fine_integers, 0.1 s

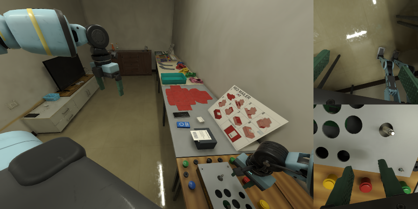R 455 -209 104, 0 1 -100, 59 81 1, 40. L 419 425 413, 0 0 -100, 0 -100 0, 110. Base. Camera 130 40 646, 72 37 -59, 45 -89 0
45491,-20912,10385,-9760,-29835,-125,3966,41936,42479,41314,-31392,-17,-45,11000,0,0,0

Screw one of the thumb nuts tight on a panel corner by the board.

50241,-22085,9685,-8844,-30117,-124,4366,41934,42475,41373,-31396,-16,-54,11000,4,3,1
